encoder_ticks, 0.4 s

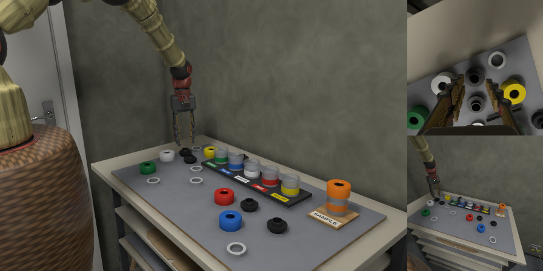R joints -24 55 23 58 0 44 -44, 707 297 930, 0 0 -100, 93 -38 1, 44. Torso joints 412. Base. Camera -14 -751 1360, 58 75 -31, 78 -62 -3
1778,2672,2307,2704,2044,2550,1548,44,412,0,0,2048

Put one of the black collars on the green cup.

1778,2678,2309,2702,2049,2541,1528,44,412,0,0,2048
